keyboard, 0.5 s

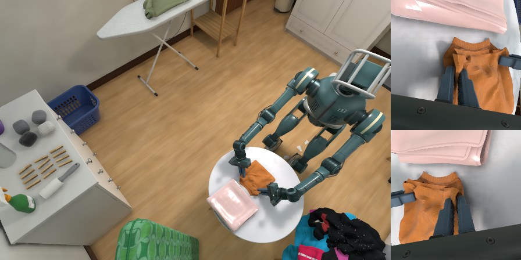R 334 1401 422, 19 72 -67, -75 54 38, 8. L 432 1403 322, -64 72 26, -27 -53 80, 8. Base. Camera 2134, 2 88 47, 100 -2 0

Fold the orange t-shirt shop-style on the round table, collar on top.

R> d1 x5
